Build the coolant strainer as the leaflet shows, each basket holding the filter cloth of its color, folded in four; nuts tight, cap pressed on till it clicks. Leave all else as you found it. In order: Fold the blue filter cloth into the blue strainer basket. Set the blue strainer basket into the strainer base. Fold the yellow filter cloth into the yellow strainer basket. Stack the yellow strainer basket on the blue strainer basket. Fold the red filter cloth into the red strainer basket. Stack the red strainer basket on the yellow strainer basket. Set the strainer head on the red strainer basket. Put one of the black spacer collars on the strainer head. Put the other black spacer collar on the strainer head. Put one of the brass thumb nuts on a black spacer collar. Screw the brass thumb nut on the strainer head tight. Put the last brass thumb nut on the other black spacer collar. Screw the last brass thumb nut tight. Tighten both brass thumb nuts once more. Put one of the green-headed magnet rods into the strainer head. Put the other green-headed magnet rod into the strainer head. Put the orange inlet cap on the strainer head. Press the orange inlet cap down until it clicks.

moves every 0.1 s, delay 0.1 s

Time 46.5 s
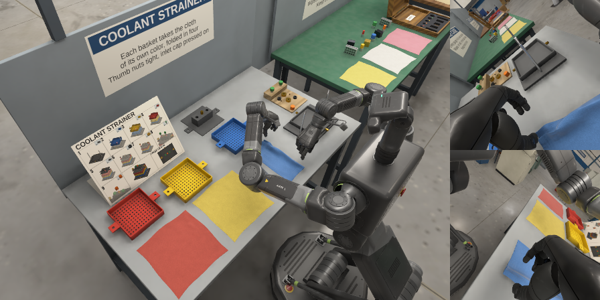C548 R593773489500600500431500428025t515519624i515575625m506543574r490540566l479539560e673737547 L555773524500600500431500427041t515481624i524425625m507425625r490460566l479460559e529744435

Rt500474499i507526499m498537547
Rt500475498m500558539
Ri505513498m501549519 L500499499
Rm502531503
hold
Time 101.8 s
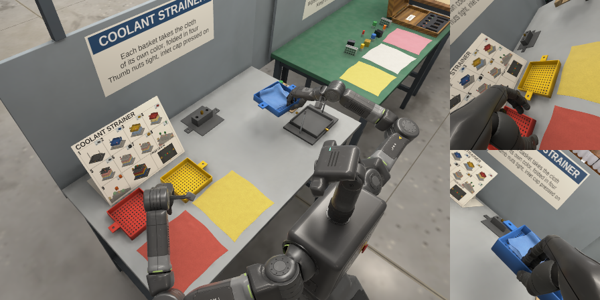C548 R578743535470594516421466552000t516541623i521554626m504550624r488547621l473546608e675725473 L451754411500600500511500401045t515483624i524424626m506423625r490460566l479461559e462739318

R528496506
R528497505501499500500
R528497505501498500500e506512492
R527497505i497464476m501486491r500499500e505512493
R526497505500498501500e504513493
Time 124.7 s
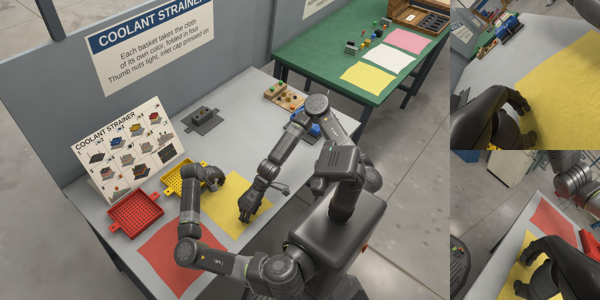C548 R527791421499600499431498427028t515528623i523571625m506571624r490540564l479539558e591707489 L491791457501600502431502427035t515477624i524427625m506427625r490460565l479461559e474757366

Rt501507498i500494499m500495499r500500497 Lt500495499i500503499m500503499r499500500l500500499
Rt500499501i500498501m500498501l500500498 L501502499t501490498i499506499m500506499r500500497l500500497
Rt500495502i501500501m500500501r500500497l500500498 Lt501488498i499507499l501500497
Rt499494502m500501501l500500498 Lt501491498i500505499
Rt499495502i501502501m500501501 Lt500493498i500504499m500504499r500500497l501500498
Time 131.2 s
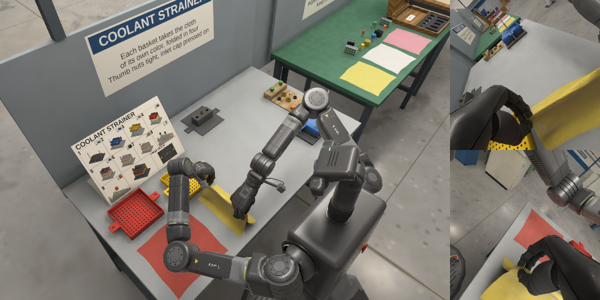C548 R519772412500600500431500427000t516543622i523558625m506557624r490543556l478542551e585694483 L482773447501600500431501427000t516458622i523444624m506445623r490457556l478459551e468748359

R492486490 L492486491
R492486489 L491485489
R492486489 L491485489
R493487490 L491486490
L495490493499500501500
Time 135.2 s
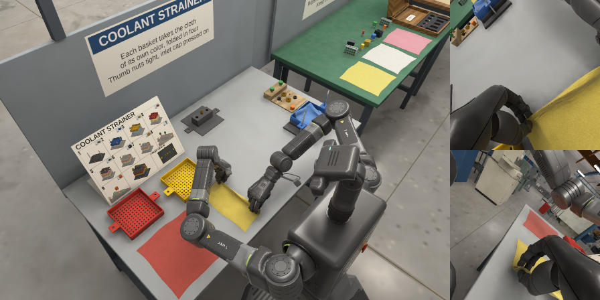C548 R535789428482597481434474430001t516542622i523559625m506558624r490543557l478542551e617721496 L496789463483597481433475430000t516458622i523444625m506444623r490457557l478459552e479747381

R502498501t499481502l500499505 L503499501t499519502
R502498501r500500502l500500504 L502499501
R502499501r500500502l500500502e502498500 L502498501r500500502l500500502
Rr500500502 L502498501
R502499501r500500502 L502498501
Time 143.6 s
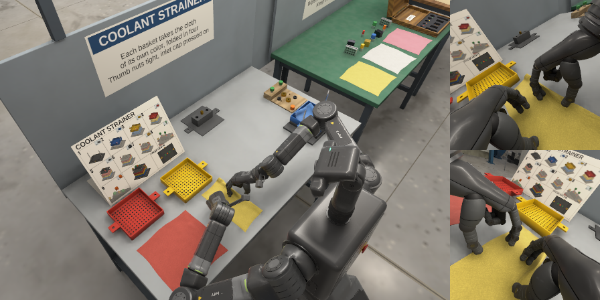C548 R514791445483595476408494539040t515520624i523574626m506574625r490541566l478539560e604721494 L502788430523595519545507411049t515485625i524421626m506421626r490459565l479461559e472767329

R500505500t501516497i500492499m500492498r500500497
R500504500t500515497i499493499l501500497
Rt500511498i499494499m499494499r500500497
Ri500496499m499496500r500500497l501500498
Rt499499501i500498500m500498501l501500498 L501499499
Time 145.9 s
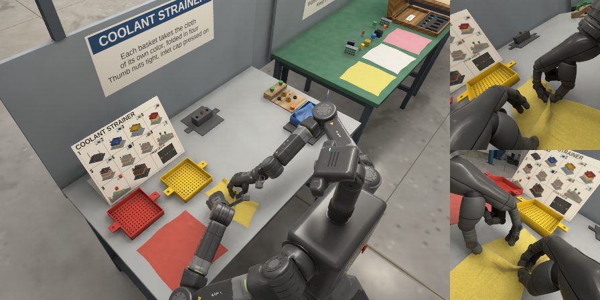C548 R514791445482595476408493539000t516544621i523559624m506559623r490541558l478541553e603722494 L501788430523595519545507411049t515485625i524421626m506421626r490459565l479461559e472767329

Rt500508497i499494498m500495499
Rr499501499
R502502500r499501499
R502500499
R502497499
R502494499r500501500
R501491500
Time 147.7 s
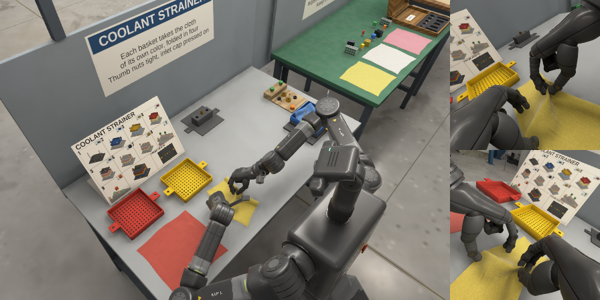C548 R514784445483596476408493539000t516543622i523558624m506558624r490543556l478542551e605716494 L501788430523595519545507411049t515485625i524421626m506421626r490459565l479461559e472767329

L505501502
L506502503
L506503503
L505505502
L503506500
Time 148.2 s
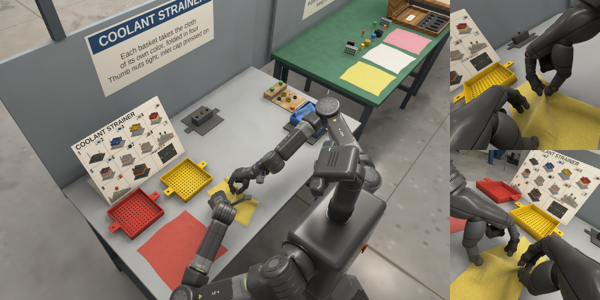C548 R514784445483595476408493539000t516543622i523558624m506558624r490543556l478542551e605716494 L503789431523595519545507411049t515485625i524421626m506421626r490459565l479461559e473769330

L501505500
L501505500
hold
hold
Lt499501500
hold
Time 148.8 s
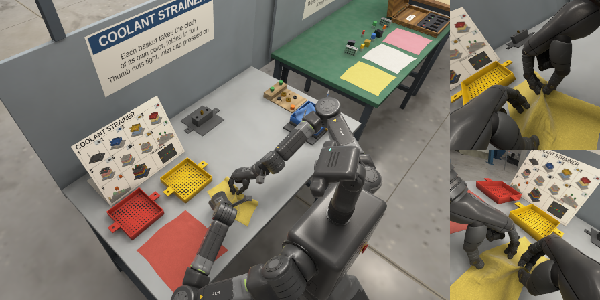C548 R514784445483596476408493539000t516543622i523558624m506558624r490543556l478542551e605716494 L504791431524595519545507411049t516485624i524421626m506421626r490459565l479461559e474770330

Lt498501500
Lt499499500i500502500m500502500
Lt499495500i499503500m500503500
Lt500488498i499506499m500506498r500500498l500500498
Lt500483498i499508499m500508498r500500497
L500504500i500507499m500507498l501500497
Li500505499m500505499r500500497
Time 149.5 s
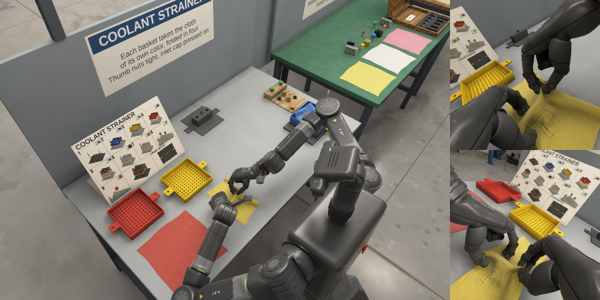C548 R514784445483596476408493539000t516543622i523558624m506558624r490543556l478542551e605716494 L504791432524595519545507411029t517473623i523428625m506428624r490459563l478461558e474770330

Lt499499500i500503500m500503500r500500497l501499498
Lt498503501m500502501l501500498
Lm500501501r500500498l500500498
Lt498505501i500499500m500499501r500500499l500500499
Lt498508502i501497501m500497502r500500502l500500502
Lt498510502i501495501m500495502r500502503l500501504
Lt498511502r500502503
Lt498511502m500495501r500501503l500500503
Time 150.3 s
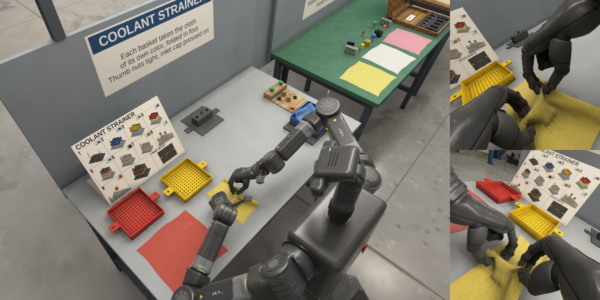C548 R514784445483595476408493539000t516543622i523558624m506558624r490543556l478542551e605716494 L504791432523595520545508411026t517471623i524429625m506431625r490460562l479461556e474770330

Lt498511501m500496500l500500502
Lt497511501
Lt497509501i500501500m499500500r500499501
Lt497506501m500499500r500499501
Lt498495499i499504499m500503499r500499500l500500499
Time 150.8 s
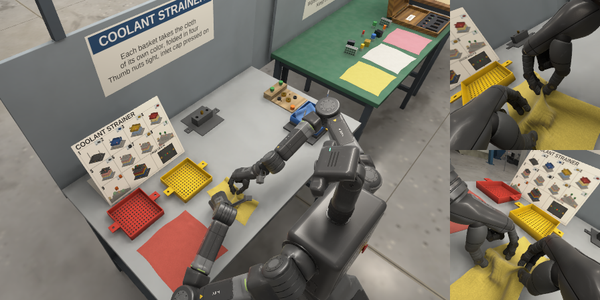C548 R514784445483595476408493539000t516543622i523558624m506558624r490543556l478542551e605716494 L504791432524595520545507411036t517478624i524428626m506426625r490461565l479461559e474770330

Lt499487498i499507499m500506499r500499498l501500497
Lt500483496i499508498m500508498r500500497
Li500507498m500507498r500500497
Lt500492498i500505499m500506499r500500497l501500497
Lt499499500i500502500m500502500r500500497
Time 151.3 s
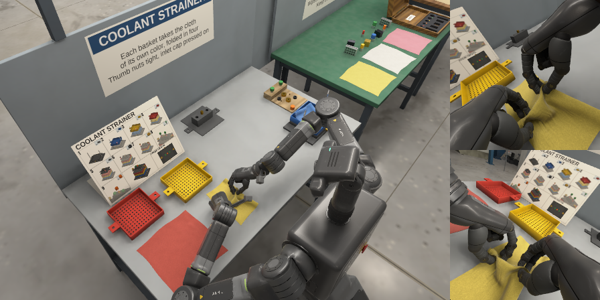C548 R514784445483595476408493539000t516543622i523558624m506558624r490543556l478542551e605716494 L504792432523595520545507411012t517462620i523437623m506434623r490460562l479461557e474770330

Lt499504502i500500501m500500501
Lt499503502i500501501m500500502r500500497l500500498
Lt499504502i500500501m500499502
Lt500498500i500503500m500502501r499499498l500499499
Lt500496499i500503499m500503500l500499499
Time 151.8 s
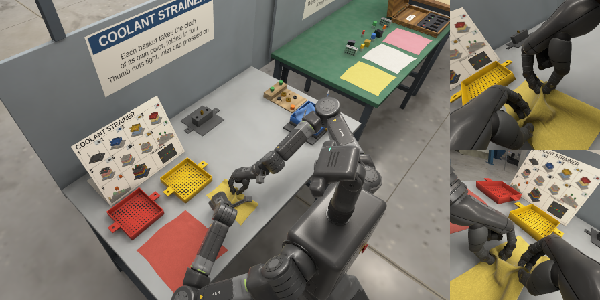C548 R514784445483595476408493539000t516543622i523558624m506558624r490543556l478542551e605716494 L504791432523595520545508411012t516464622i523438625m506435624r491460558l479461553e474770330

Lt500493498i500505498m500505499r499499499
Lt500491498i499505499m500505499r500499499l500499499
Li499505499
Rm500495498 Lt500494498m499504499r500499499l500499499
Lt500493498i500506499m499505500r500499499l500499499
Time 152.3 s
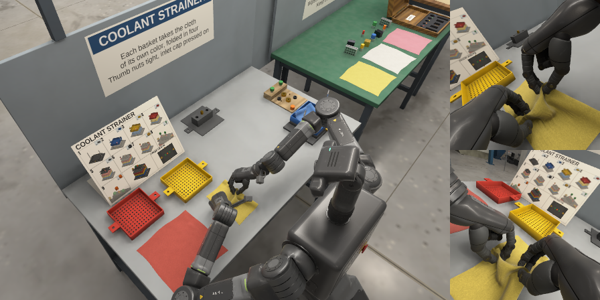C548 R514784445483595476408493539000t516544622i523558624m506558624r490543556l478542551e605716494 L504791432523595520545508411003t516458621i523441624m507439623r490459557l479459552e474770330

Lm499505499
Lr500499499
Lt500492497i499506498m500505499
Lt500491497
hold
Li499506498
Li499507498
Lm500505499
hold
R501496500 L500499498t500490496m500506498
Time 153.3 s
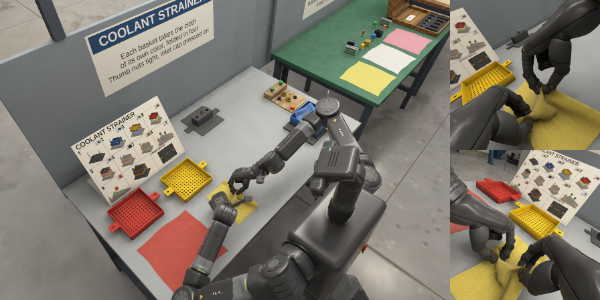C548 R514784445483595476408493539000t516543622i523558624m506558624r490543556l478542551e605716494 L504791432523595520545508411001t517458622i524443625m506441624r490458556l478458551e474770330

R501493500 L500495498i498507498
R501490500 L500491499
R502488500 L499488499
R502488500 L499486499i499508497e495491503
R502488500 L499486498
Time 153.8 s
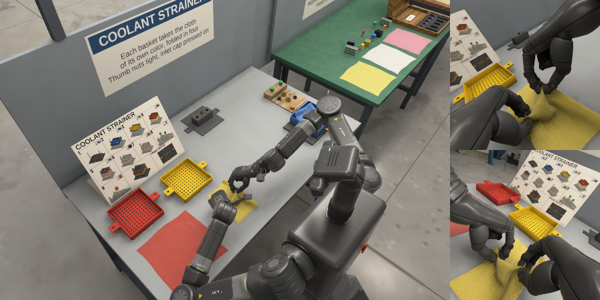C548 R515780445483595476408493539000t516544622i523559624m506558624r490543556l478542551e605714494 L504788432523595520545507411001t516458622i523443625m506442624r490458556l478458551e473769331

R501487500 L499485498
R501487500 L499485498
R501486500 L499483499
R501485500e503488499 L499483499
R500484500e502487498 L498482499e497496503
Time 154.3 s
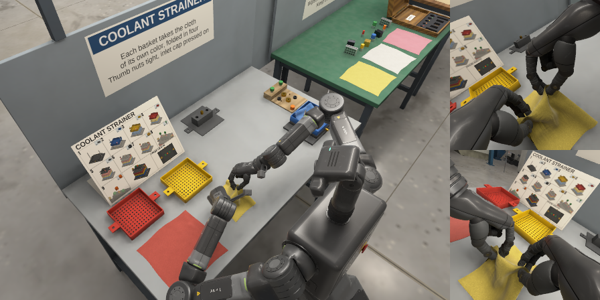C548 R515775445483595476408493539000t516544622i523558624m506558624r490543556l478542551e606710494 L503781431523595519545507411001t516458622i524443625m507442624r490458556l478458551e471765333

R499483499e501487498 L498481498e494490505
R499483499e501489498 L497480498e493488505
R498483499e501489498 L497480498
R498484499e501489498 L497480498
R498485499e499490497 L497481499
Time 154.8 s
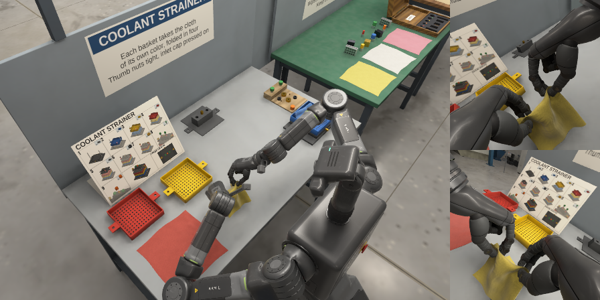C548 R514767445483595476408493539000t516544622i523558624m506558624r490543556l478542551e607705493 L501771431523595519545507411001t516458622i524443625m507442624r490458556l478458551e468760335

R497487499e499492498 L496482499
R496487499e499491498 L496483499
R495488500 L495485499
R494489501 L494486500
R493489502 L492487501
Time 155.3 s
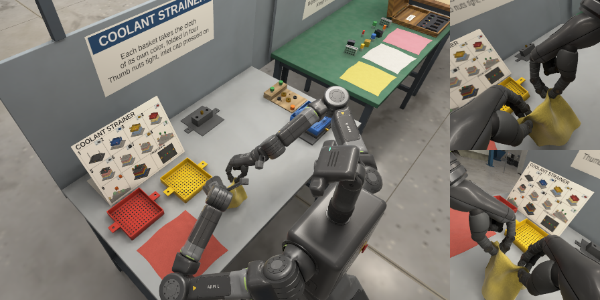C548 R511761445483596476408493539000t516543622i523558624m506558624r490543556l478542551e606700491 L499764431523595519545507411001t516458622i524443625m507442624r490458556l478458551e466756337

R493491502 L492488502
R493491502 L492490502
R493492502 L491490502
R493492502 L491491502
R493493502 L491491502
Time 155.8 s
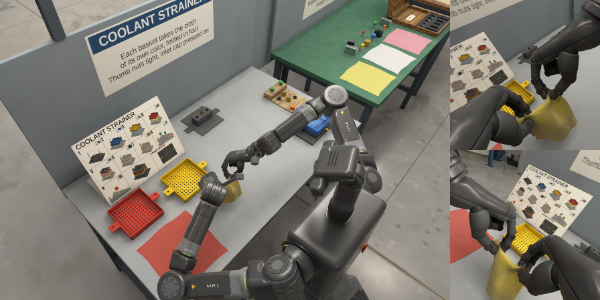C548 R507757446483595476408493539000t516543622i523559624m506558624r490543556l478542551e604698490 L494759432523595519545507411001t516458622i524443625m507442624r490458556l478458551e465753338

R495495501 L495494501
hold
R501499500
hold
hold
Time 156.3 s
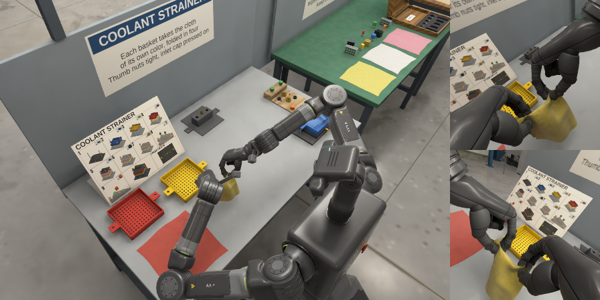C548 R505756447483595476408493539000t516543622i523558624m506558624r490543556l478542551e603697490 L492757433523595519545507411001t516458622i524443625m507442624r490458556l478458551e465752338

L500499500
hold
hold
hold
hold
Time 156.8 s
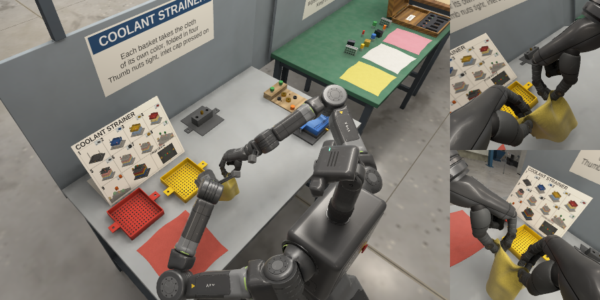C548 R505756447483595476408493539000t516543622i523559624m506558624r490543556l478542551e603697490 L492757433523595519545507411001t516458622i524443625m507442624r490458556l478458551e465752338

hold
hold
L501499499
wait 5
R497501499 L497501499
R493504499 L493504499
R491506499 L490505499
R490506499 L490505499
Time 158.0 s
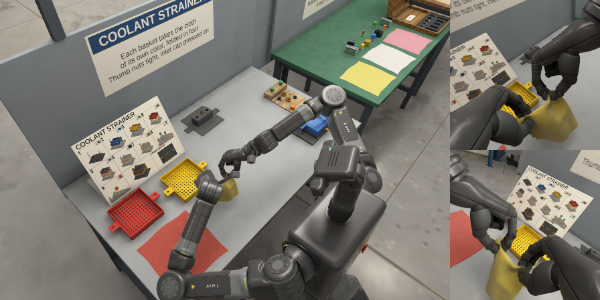C548 R504757446483595476408493539000t516543622i523558624m506558624r490543556l478542551e601698490 L491758433523595519545507411001t516458622i524443625m507442624r490458556l478458551e465752337

R490505499 L491505499
R490505499 L491505500
R490505500 L490505500
R490506500e489501497 L490505501
R490505501 L489505501
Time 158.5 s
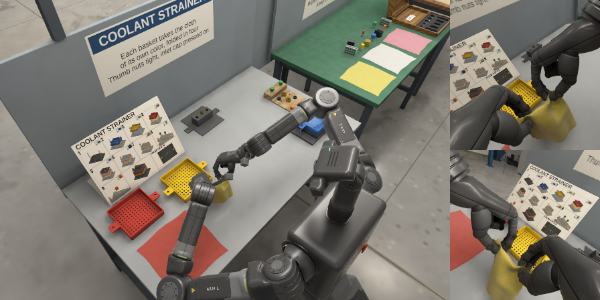C548 R499760446483596476408493539000t516543622i523558624m506558624r490543556l478542551e596700489 L486761433523595519545507411001t516458622i524443625m507442624r490458556l478458551e465753334

R489504501500500501500 L490505502
R489505503 L489505503
R489504504 L490504504
R490504505 L490503505
R490503506 L490503507
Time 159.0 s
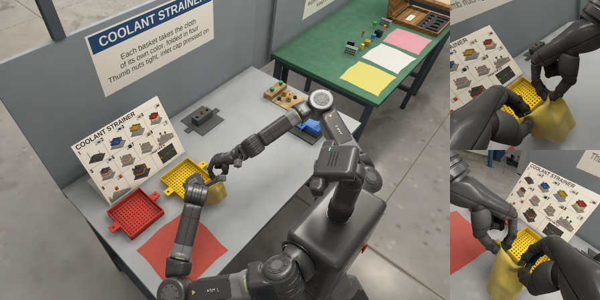C548 R493763448482595476408493539000t516543622i523558624m506558624r490543556l478542551e591701488 L480764434524595519545507411001t516458622i524443625m507442624r490458556l478458551e465754333

R490503508 L490502508
R490502509 L490502509
R490501510 L490501510
R489501511 L490501511
R488500512e494499497 L489500512
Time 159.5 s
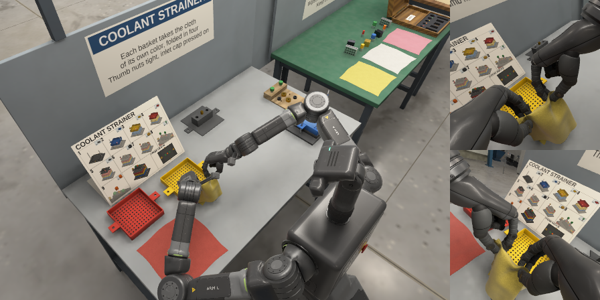C548 R487765452482595476408493539000t516543622i523558624m506558624r490543556l478542551e588703487 L474766438524595519545507411001t516458622i524443625m507442624r490458556l478458551e466754336

R488501512e493500497 L489501512
R488500512 L488501512
R488501512 L488500511
R488501513 L488501511
R488502512 L489501512
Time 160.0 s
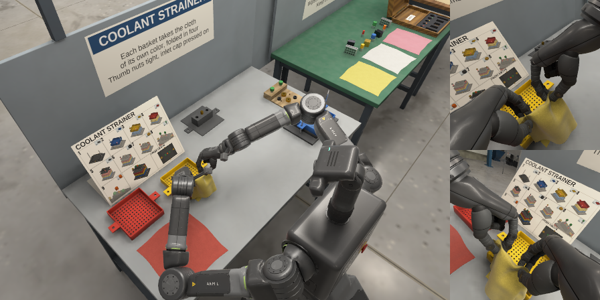C548 R481766458482595476408493539000t516543622i523558624m506558624r490543556l478542551e585704486 L468767444524595519545507411001t516458622i524443625m507442624r490458556l478458551e466754341

R488502511 L489502511
R488503511 L489502511
R489503511 L489502511
R490504511 L489503511
R490503510 L490503510
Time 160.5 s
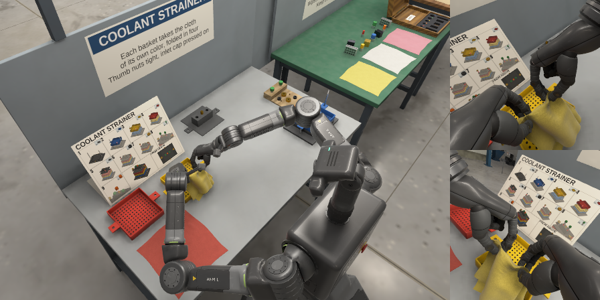C548 R474768464482595476408493539000t516543622i523558624m506558624r490543556l478542551e581708485 L462768450524595519545507411001t516458622i524443625m507442624r490458556l478458551e466753346

R491503510 L490504509
R491504509e491506496 L491503509
R491504509e492506496 L492504509
R491504509e492507496 L492503508
R492505508e492507496 L492504508
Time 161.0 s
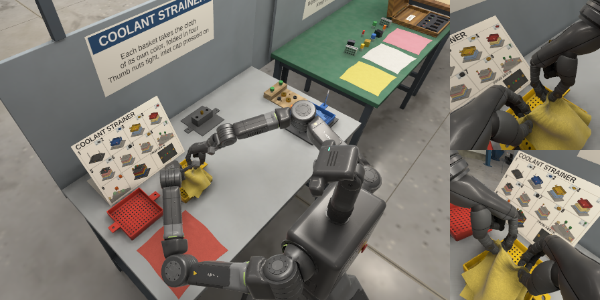C548 R469770469482595476408493539000t516543622i523558624m506558624r490543556l478542551e577711483 L457771455524595519545507411001t516458622i524443625m507442624r490458556l478458551e467753351

R493505507 L493504507
R494505507 L493505507
R494504507 L494504506
R494505506 L495504506
R494505506 L495505506
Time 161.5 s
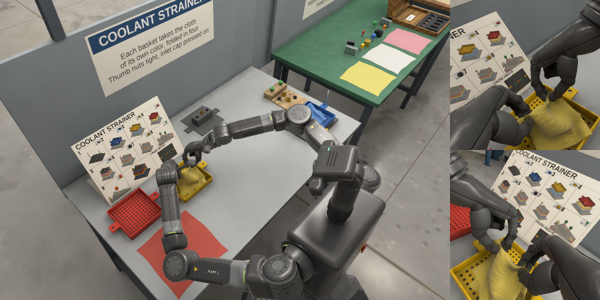C548 R465773473482595476408493539000t516543622i523558624m506558624r490543556l478542551e573715482 L452773459524595519545507411001t516458622i524443625m507442624r490458556l478458551e468753355

R495505506 L494505506
R495505506 L495504506
R496505505 L496504505
R497502503 L497503503
R500500501
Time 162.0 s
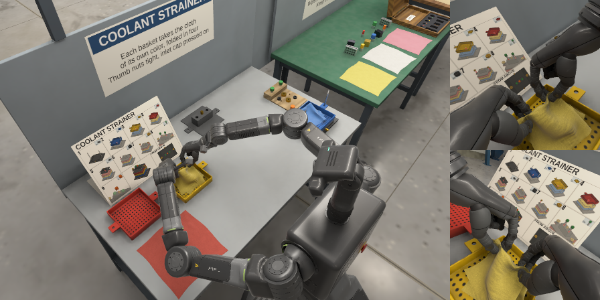C548 R461776476482595476408493539000t516543622i523558624m506558624r490543556l478542551e570719480 L449776462524595519545507411001t516458622i524443625m507442624r490458556l478458551e469753358

hold
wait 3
R501498500
hold
hold
hold
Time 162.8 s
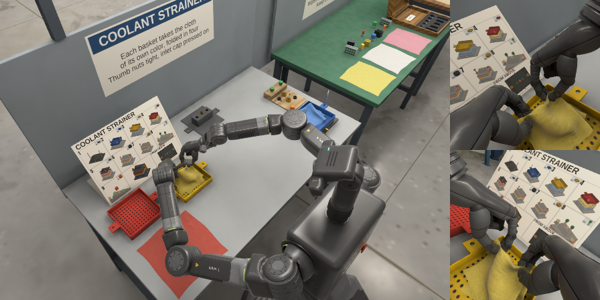C548 R461776476482595476408493539000t516543622i523558624m506558624r490543556l478542551e570719480 L449777462524595519545507411001t516458622i524443625m507442624r490458556l478458551e469753358

R500500501 L501499501
R499501503 L500500502
R498502504 L499501503
R497502504 L498502503
R496502504 L498502503
R496502505 L498502503
